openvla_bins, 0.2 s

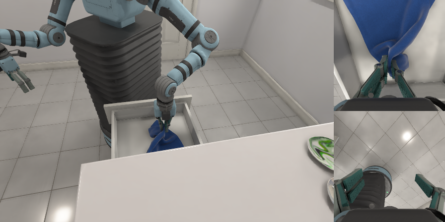R -675 -121 803, -4 68 73, -84 -42 34, 120. L -13 70 773, -4 68 73, -99 8 -13, 8. Camera 1270, 4 -68 -73

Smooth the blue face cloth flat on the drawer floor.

128 128 128 128 128 128 255 128 133 134 128 128 128 15
